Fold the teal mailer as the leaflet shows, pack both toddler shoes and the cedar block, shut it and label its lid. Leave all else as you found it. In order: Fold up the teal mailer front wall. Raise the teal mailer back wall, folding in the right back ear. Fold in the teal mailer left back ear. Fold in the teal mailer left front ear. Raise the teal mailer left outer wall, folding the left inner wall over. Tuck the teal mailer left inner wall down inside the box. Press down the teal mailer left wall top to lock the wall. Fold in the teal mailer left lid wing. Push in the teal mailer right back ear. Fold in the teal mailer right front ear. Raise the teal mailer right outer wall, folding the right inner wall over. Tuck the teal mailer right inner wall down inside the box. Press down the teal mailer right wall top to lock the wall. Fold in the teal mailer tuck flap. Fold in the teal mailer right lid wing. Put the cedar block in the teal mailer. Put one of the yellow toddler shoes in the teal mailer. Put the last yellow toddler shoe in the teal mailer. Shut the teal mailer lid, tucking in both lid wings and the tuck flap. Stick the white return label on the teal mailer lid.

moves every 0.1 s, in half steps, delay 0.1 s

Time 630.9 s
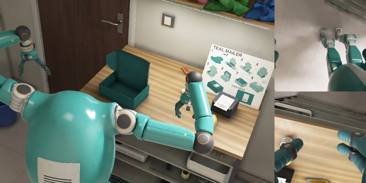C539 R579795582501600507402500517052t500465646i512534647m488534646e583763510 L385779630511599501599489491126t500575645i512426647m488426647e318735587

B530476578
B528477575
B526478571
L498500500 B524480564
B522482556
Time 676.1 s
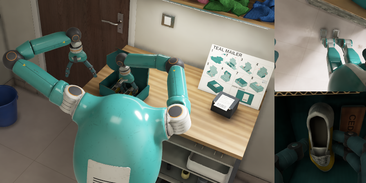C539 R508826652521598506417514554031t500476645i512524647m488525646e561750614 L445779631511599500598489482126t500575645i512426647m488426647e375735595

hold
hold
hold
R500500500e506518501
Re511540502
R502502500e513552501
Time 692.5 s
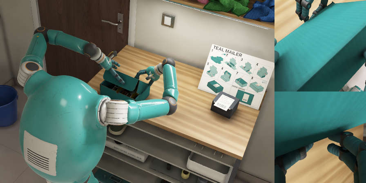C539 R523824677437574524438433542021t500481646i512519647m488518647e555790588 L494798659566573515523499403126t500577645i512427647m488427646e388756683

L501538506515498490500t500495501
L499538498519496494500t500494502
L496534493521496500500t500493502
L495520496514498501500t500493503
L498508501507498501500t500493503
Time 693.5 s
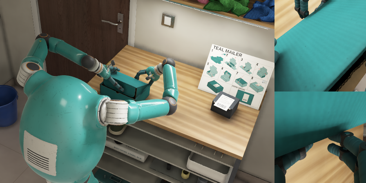C539 R523824677437574524438433542023t500479646i512519647m488519647e555790588 L494807658570566526524512404126t500576645i512427647m488427646e389766683

L490516490499498510500t500493503
L490506494485500515500
L491500496476500520500m500504502
L492502498474498519500m500506503e504468503
R500500500 L495512496477492512500m500507503
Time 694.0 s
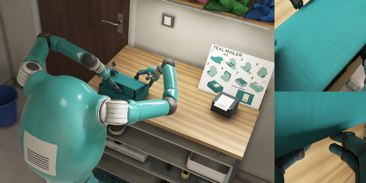C539 R523824676437574523438433541027t500478646i512522647m488521647e555790588 L492809655562576520521508403126t500570647i512427647m488422645e391764683

L497524495484488504500t500499500m500508503
L497526495t500501500m500509503
R503496501 L496528497m500511504
R515486506 L496526500t500501500m500513505
R529470507 L497520499t500502499m500512504
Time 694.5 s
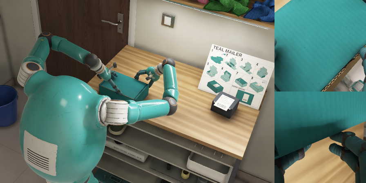C539 R523824676437574523438434542027t500478646i512521647m488521647e555791588 L492813655559579517525502403126t500572647i512427647m488423645e393764683

R538452491505508502500 L497520499t500499500i500502501m500505502
R541438471508516502500 L497516499t500495501i500506502m500506502
R547430456509520504500e546482430 L497496499t500490503i500509503m500509504
R548426454509520504500 L496472502489496501500m500510504
R550432450512524505500 L497450506488490504500i500504501
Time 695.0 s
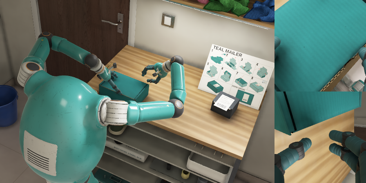C539 R534809671439571535444430544027t500478646i512521647m488521647e562786580 L491812654559579517526502403121t500567648i512433649m488426646e393764683

R554446448513526507500 L494442506488482511500t500509497i500492498m500498500
R561460444513530507500 L492440507486476517500
R566468446515532508500 L493442508485474519500
R565478449515534508500 L493448508485474519500m500499499
R565482449515534508500 L498454508484472520500
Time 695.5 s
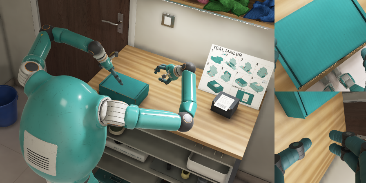C539 R551796657448561559461421548027t500478646i512521647m488521647e570784555 L489797656545588517543495410126t500574646i512427647m488426647e396752682

R567484448515534508500 L503462510485472522500i500500499
R572486445515534508500e495494403 L508466511485472522500
R574490444515534508500e490496405 L514470513485472522500
R572494445515532508500e483502414 L517474514486472521500
R571500446515530508500 L518480513485472519500
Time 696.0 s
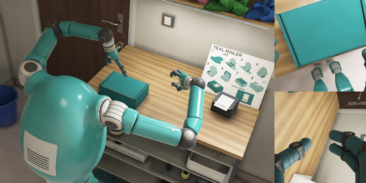C539 R570792643467548581483412545027t500478646i512521647m488521647e570784528 L490788659523597512566494425126t500575646i512427647m488427647e407743679

R575504446515528506500 L518482513485472519500
R575512446512526505500 L518486513485474522500
R578512446512526505500 L518484513487476518500
R582516442513528507500 L513490507492484511500
R586518440513528507500e474530464 L504498503
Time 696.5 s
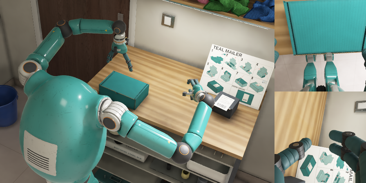C539 R592793628487536592498407536027t500478646i512521647m488521647e563789512 L495783662503600502583499444126t500575646i512427646m488427647e419739674

R586518440512526505500e475526470
R586518440512526505500e478528480 L498500501500500500500
R587518439513528507500e478530485
R584526441512526505500e482530492
R561536458508520502500
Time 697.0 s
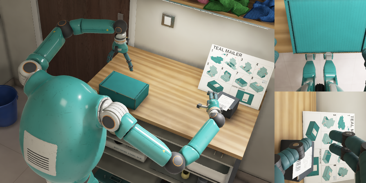C539 R615798611509525596511404524027t500478646i512521647m488521647e557797505 L495783662502600502583499444126t500575646i512427646m488427647e421739674

R537550476505512502500
R515536490
hold
R500500500
hold
R502504504 L497500506500498500500t500496500i500505500m500504500
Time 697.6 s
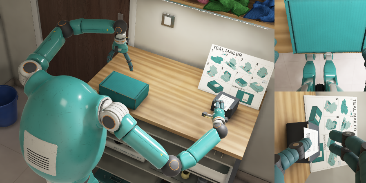C539 R622806606516522596514403520027t500478646i512521647m488521647e554804506 L495783662502600502583499444126t500575646i512427646m488427647e421739674

R511526512500502500500 L472502536500488500500t500488500i500512500m500512500
R520550524 L443502567500480500500i500512500m500512500
R522558529500502500500 L427502583500476500500t500490500i500511500m500511500
R522550529500502500500 L428500585500476500500t500493500i500512500m500511500
R524536528 L428500582500474500500t500494500i500512500m500511500
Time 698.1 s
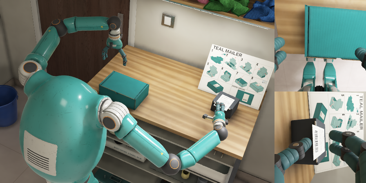C539 R626814610517522596514403519027t500478646i512521647m488521647e554808513 L485783674502600502589499455106t500562646i512440647m488440647e410740678

R525522530 L428500582500474500500t500495500i500512500m500511500
R523508531 L428500582500476500500t500494500i500512500m500511500
R522502529 L428500585501476502500t500493500i500512500m500512500
R514500517 L427500583501474502500t500491500i500512500m500512500
L433500577500476500500t500491500i500512500m500512500e454496500
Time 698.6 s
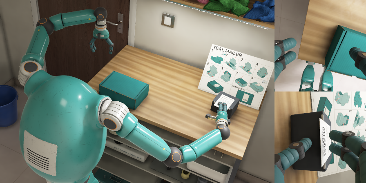C539 R632820618517522596514403519027t500478646i512521647m488521647e558809524 L466783696502600503597499477079t500553646i512458647m488456647e393741681

L458500548500486500500t500491500i500512500m500512500
L485498515t500491500i500505500m500511500
Lt500491500i500505500m500505500
Lt500489500i500504500m500505500
Lt500488500
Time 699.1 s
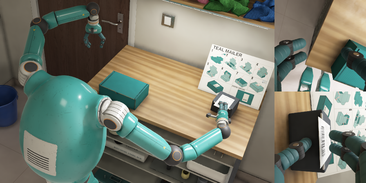C539 R632820619517522596514403520027t500478646i512521647m488521647e558809525 L456783707501600503599499488051t500540646i512471647m488472647e386741681

Lt500496499i500504499m500505499
Lt500488496i500510497m500510497
Rt500506499i500496500m500495499 Lt500496499i500502500m500502500
Ri500495500m500494499 Lt500489498i500506499m500505499
Rt500506500i500495500m500494500 Lt500501501i500495501m500495501
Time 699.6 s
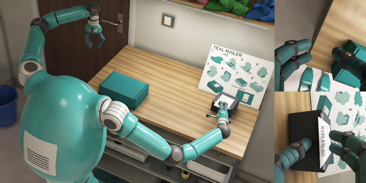C539 R632820619517522596514403520025t500479646i512521647m488521647e558809525 L456783707501600503599499488029t500525644i512480645m488480645e386741681

Rt500505500i500495500m500495500 Lt500502501
Rt500505500i500495500m500496500 Li500495501m500495501
Rt500505500i500495500m500495500
Rt500505500i500495500m500495500
Rt500505500i500495500m500495500
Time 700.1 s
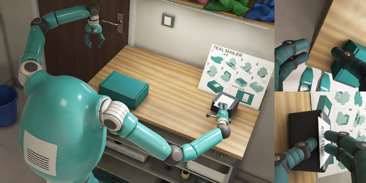C539 R632820619517522596514403520008t500488646i512513647m488513647e558809525 L457783707501600503599499488034t500526645i512475646m488475646e386741681

Rt500505500i500495500m500495500
Rt500504500i500495500m500495500
Rt500501499i500499499m500499499
Rt500505497i500497498m500495497
Rt500510495i500494497m500492496
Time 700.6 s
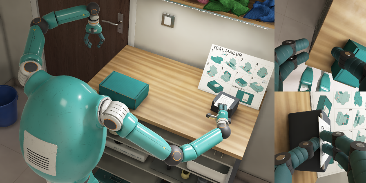C539 R632820619517522596514403520000t500492646i512508647m488509647e558809525 L456783707501600503599499488034t500526645i512475646m488475647e386741681

R500500500t500513494i500492497m500490496
R500498500t500512494i500492496 L500500500
R500486500i500491496
R500470500m500490496
R499452498e511474483 L500500500
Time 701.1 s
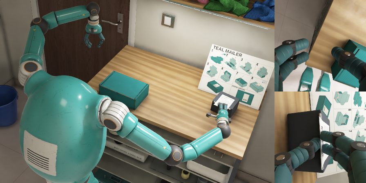C539 R632819619517522596514403520000t500494645i512507646m488508646e558808525 L457783707501600503599499488034t500526645i512475646m488475647e386741681

R499438498e514468479
R496430500t500510495e514464479
R490432503
R479436511500498500500
R460456519
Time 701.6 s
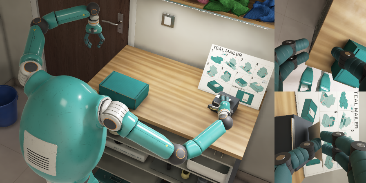C539 R632802619517522596514403519000t500494644i512507646m488507646e562800520 L457783707501600503599499488034t500526645i512475646m488475647e386741681

R438474529500494500500
R422486536500490500500
R408494541500490500500
R401498544500490500500e496492480
R399498545501490502500e500484484
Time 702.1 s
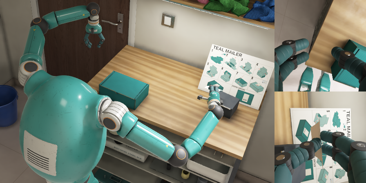C539 R614795627512522597513403521000t500494644i512507646m488507646e561798515 L457783707501600503599499488034t500526645i512475646m488475647e387741681

R401498544500490500500
R401498544500490500500
R401500544500490500500
R402496546500490500500
R402496546498490501500
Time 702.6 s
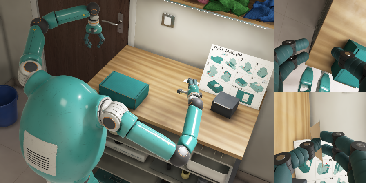C539 R587794639503522598511403521000t500494644i512507646m488507646e562792512 L457783707501600503599499488034t500526645i512475646m488475647e387741681

R401496544498490501500
R401498544500490500500
R401498544500490500500e495558553
R404498545500490500500
R402496546500490500500
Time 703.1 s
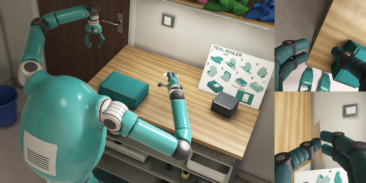C539 R560793652494522597509403522000t500494644i512507646m488507646e564795521 L457783707501600503599499488034t500526645i512475646m488475647e387741681

R401494544500490500500
R403496543500492500500
R401498544500492500500
R402498546500490500500
R402498546500490500500
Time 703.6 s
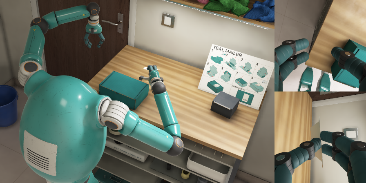C539 R533792664486522597507403523000t500494644i512507646m488507646e560810541 L457783707501600503599499488034t500526645i512475646m488475647e387741681

R402498546500490500500
R399496545498490501500
R402496546498490501500
R402498546500490500500
R404498545500490500500
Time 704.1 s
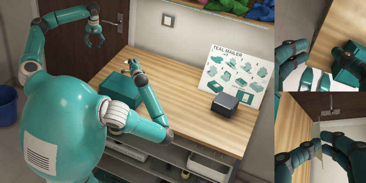C539 R506791676477522595505403524000t500494644i512507646m488507646e550817564 L457783707501600503599499488034t500526645i512475646m488475647e387741681

R402496546500490500500
R401496544500490500500
R407496542500492500500
R444498526500494500500
R480500509
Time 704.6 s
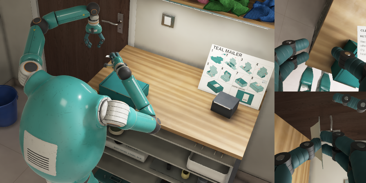C539 R480790688469522593503403524000t500494644i512507646m488507646e536819584 L457783707501600503599499488034t500526645i512475646m488475647e387741681

hold
R502500499
hold
B495500492
B488499477
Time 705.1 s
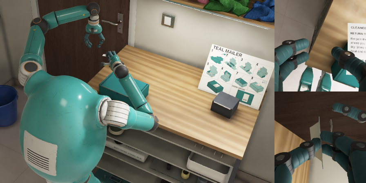C539 R477790689468522592503403524000t500494644i512507646m488507646e535819586 L457783707501600503599499488034t500526645i512475646m488475647e387741681

Rt500509496i500490496 B480498460
B473498446
B467498436
B464498432
B464498431
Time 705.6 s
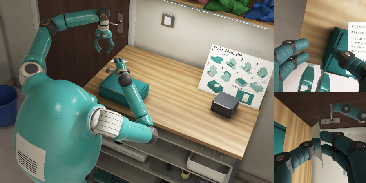C539 R491790671482522596506403523000t500494645i512506646m488507646e532818560 L473783692501600502596499472034t500526645i512475646m488475647e400741677

B467499434
B471499442
B477499453
B485499469
B493499485
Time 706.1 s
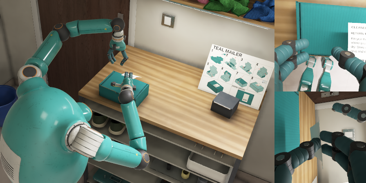C539 R505790641504522597511403521000t500494645i512506646m488507646e520819524 L492783665502600502587499451034t500526645i512475646m488475647e418741667

hold
hold
hold
hold
hold
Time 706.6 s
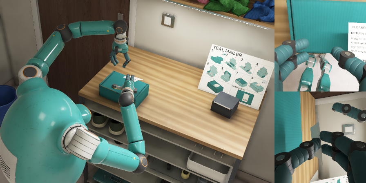C539 R507790638507522597512403521000t500494645i512506646m488507646e518819520 L495783663502600502586499449034t500526645i512475646m488475647e420741666

hold
hold
R486512537 L529514508
R475526567 L557528514500498500500
R480542558 L569538519500498503500
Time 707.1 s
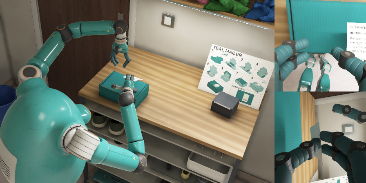C539 R505791641507522597512403521000t500494645i512506646m488507646e517819523 L497784663502600502586499449034t500526645i512475646m488475647e422741666

R492548527 L564534519502498501500
R497534508 L541520509
R497510500
hold
hold
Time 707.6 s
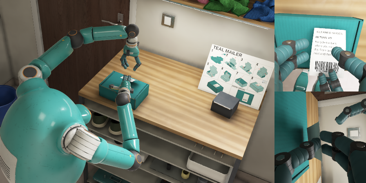C539 R503799649507522597512403521000t500494645i512506646m488507646e512822527 L510791666501600502587500450034t500526645i512475646m488475647e435745659

L500502500
hold
L501500498
R501498498
L502500501
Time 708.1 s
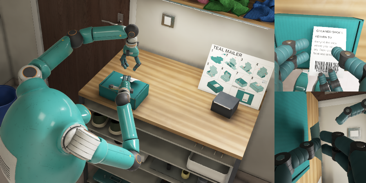C539 R502799649507522597512403521000t500494645i512506646m488507646e512822527 L509791666501600502587500450034t500526645i512475646m488475647e435745660

hold
hold
hold
R490510500500496500500 L502520497
R482518501499492502500 L505542494
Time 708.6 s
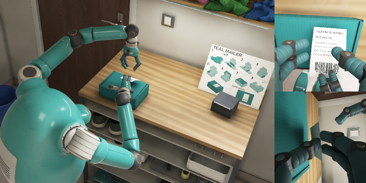C539 R502799648507522597512403521000t500494645i512506646m488507646e512822526 L510791666502600502587500450034t500526645i512475646m488475647e435745659

R486530499496494502500 L507554495
R494534498493498502500 L507550495
R497534495487500507500 L507550495
R497528495481500511500 L505550494
R498516496485500509500 L502542497
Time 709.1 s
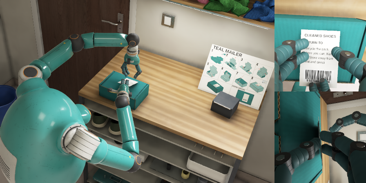C539 R499807648503529596515405529000t500494645i512506646m488507646e511823525 L511805664501600502587500450034t500526645i512475646m488475647e435751660

L502536501
L499528502
L500520500
L500514500
L500512500
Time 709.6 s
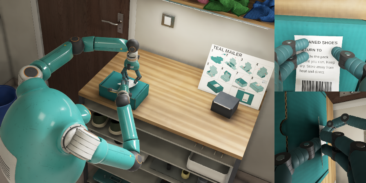C539 R499809647502534594518407533000t500494645i512506646m488507646e512821526 L512813664502600502587500451034t500526645i512475646m488475647e436755661

L500508500
Ri500490495
hold
Lt500501500
Lt500501501
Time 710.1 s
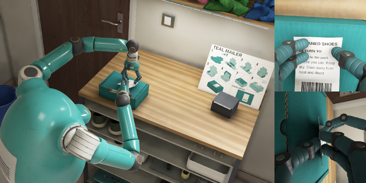C539 R499809647502534594518407533000t500494645i512506646m488507646e512821526 L512813664502600502587500451034t500526645i512475646m488475646e436756660

Lt500502501
R500498503
hold
hold
hold
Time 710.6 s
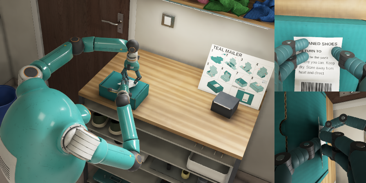C539 R499809647502534594518407533000t500494645i512506646m488507646e512821526 L512813664502600502587499450034t500526645i512475646m488475646e436756661

Rt500505498i500495498m500496499 L500510500
Rt500501500i500499500m500499500 L500512500i500499501
Rt500498500i500502500m500501500 Lt500503502
Rt500497500i500503500m500503500
Rt500496500i500504500m500504500
Rt500491500i500507500m500507500 Lt500504501m500500501
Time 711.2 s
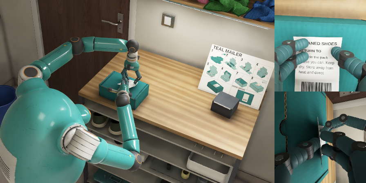C539 R499809647502534594518407533000t500492645i512508646m488509646e512821526 L512813664502600502587499450034t500525646i512474647m488474647e435756661

Rt500490500
Rt500490501i500505500
Rt500492501m500502500 Lt500504501i500499500m500499500
Lt500505501
Rt500494501m500501500
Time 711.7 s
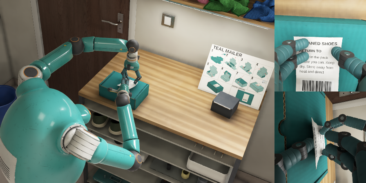C539 R499808647502534594518407533016t500483645i512515646m488515646e512821526 L512813664502600502587499450034t500526646i512475647m488475647e436756661

hold
Lt500505501
Rt500496501
Rt500497501
Lt500506501
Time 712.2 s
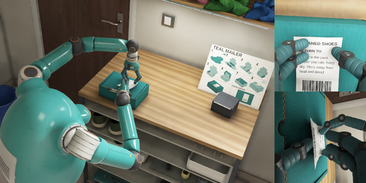C539 R499808647502534594518407533018t500481645i512516646m488516646e512821526 L512813664502600502587499450034t500526645i512475646m488475646e435756661

R498504496t500498502
R493500487
R487496477t500499501
R485492468t500501500
R484488455 Lt500500499i500500501m500500501
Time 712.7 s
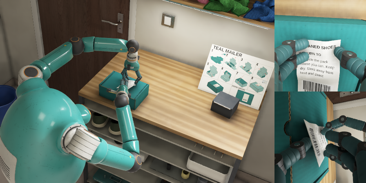C539 R498808645502534594518407533020t500478647i512516646m488516646e512822525 L512813664502600502587499450038t500530646i512475646m488475646e435756661

R490488439t500503499 Lt500493499i500503500m500503500
R494486429t500504498 Lt500490498i500505499m500504500
R498484425t500504498 Lt500491498i500506499m500504499
R509480431498498499500 Li500504499m500503499
R526474434t500502499 Lt500499500i500502500m500501500
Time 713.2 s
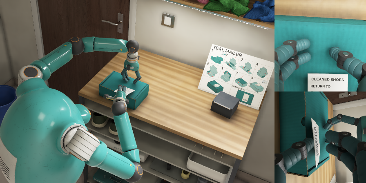C539 R495804627502534594518407533016t500483645i512516646m488516646e513825513 L511813664501600503587500451027t500521644i512477646m488478646e436756661

R546468435 Lt500506502i500496501m500495501
R560462433t500501500 Lm500494502
R567458433 Lt500506502i500495502m500493502
R569458432e541448418 Lt500506502
R551468451e528458435 Lm500494501
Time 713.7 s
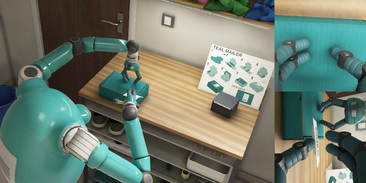C539 R510794609501534594517407533015t500484645i512516646m488516646e523818496 L512813664502600502587500451031t500524645i512475646m488476646e436756660

R523486480t500499500e512480471 Lt500505501m500494501
Lt500505501i500497501m500495501
R500502503
Li500496501
hold
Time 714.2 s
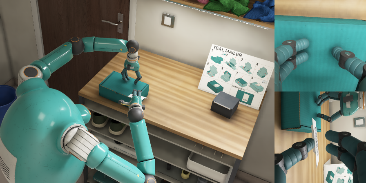C539 R514791604501534594517407533016t500483645i512516646m488516646e527812488 L512813664502600502587499451035t500526645i512475646m488474646e436756660

R502502501
Rt500499501
Lt500504501m500497502
R502502501
hold
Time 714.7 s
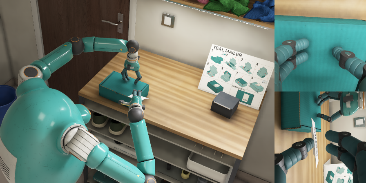C539 R515791604501534594517407533017t500482646i512516646m488516646e527812488 L512813664502600502587500451036t500527646i512475647m488474647e436756660

R502502501 Li500496501
Lm500497501
Rt500501499 Lt500502500i500497501
hold
hold
